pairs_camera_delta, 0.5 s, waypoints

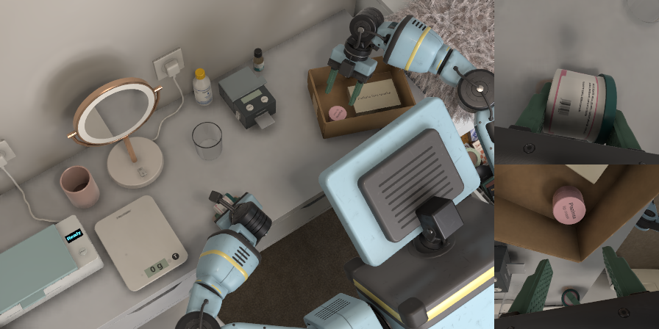R 247 -185 1750, -22 76 61, 84 47 -28, 60. L -49 117 1726, -29 -7 96, 73 -66 17, 52. Camera 1606, -3 -46 -89

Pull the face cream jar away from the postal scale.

R: position x=+0 y=+0 z=+0 | L: position x=+0 y=+1 z=+2 grip=+23
